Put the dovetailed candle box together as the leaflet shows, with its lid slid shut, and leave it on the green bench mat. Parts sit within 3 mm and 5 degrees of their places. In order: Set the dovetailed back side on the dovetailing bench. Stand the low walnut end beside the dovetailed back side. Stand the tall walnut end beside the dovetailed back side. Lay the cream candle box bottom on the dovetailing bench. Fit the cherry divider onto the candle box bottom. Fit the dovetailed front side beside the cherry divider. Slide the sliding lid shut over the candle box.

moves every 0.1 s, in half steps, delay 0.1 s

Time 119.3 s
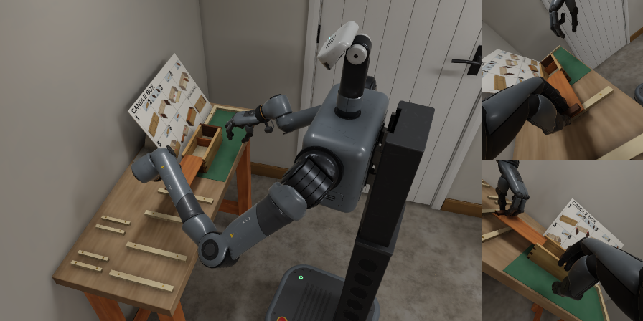C544 R488755547475597507408474528034t517522623i526572625m506572625r487540566e603737574 L434769498502600503470503405008t516467623i524443625m506442624r487458557e479733407

hold
hold
L504500510
L509498522
L513498534500498500500
L517500546
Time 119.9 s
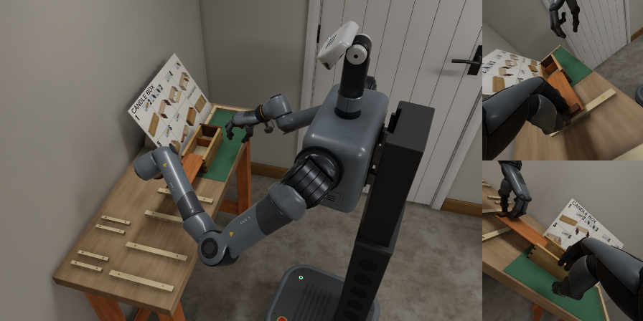C544 R488755547475597507408474528034t517522623i526572625m506572625r487540566e603737574 L436769503502600503471503404008t516467623i524443625m506442624r487458557e478733410

L520500557500498500500
L520498563
L520498565
L522500565
L522500567502500500500
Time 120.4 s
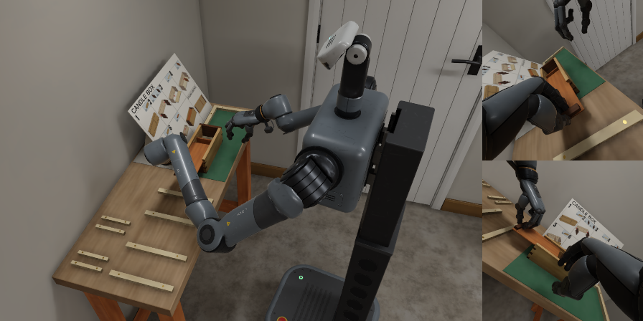C544 R488755547475597507408474528034t517522623i526572625m506572625r487540566e603737574 L441769520502600502472503404008t516467623i524443625m506442624r487458557e477734422

L522498567
L520498563
L518500558t506469486i499518492m500515493r500499499
L513500542
L509500526
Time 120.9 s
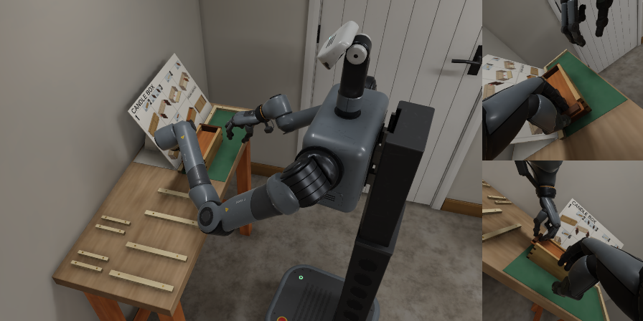C544 R488755547475597507408474528034t517522623i526572625m506572625r487540566e603737574 L446769536502600502472503404008t517467623i524443625m506442625r486457556e476732434

L504498516
L504500512
hold
hold
hold
